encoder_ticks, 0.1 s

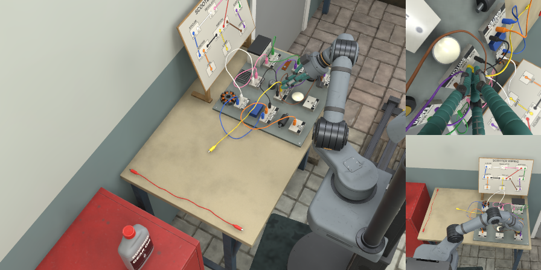R joints 30 43 56 83 28 76 -126, 499 -393 53, 60 35 -72, -12 93 35, 8. Torso joints 770. Base. Camera 2 911 1653, 34 -46 -82, -85 -52 -6
2392,2540,2683,2996,2361,2912,612,8,770,0,0,2048

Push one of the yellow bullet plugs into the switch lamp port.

2391,2541,2683,2999,2361,2911,611,19,770,0,0,2048
